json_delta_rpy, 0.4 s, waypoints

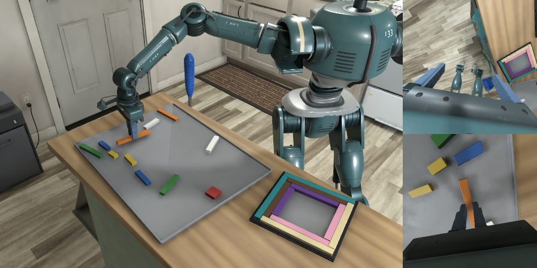R 73 -745 894, 0 0 -100, -91 -42 0, 16. L 497 79 1182, 0 0 -100, 0 -100 0, 110. Base. Camera 1068 -653 1602, -80 12 -59, 14 99 0

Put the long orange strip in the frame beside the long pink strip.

{"right": {"position": {"x": 40.7, "y": 41.0, "z": 27.2}, "rotation": {"roll": -0.9, "pitch": -0.5, "yaw": 10.5}, "grip": 0.09}, "left": {"position": {"x": -0.1, "y": 0.3, "z": 0.0}}}
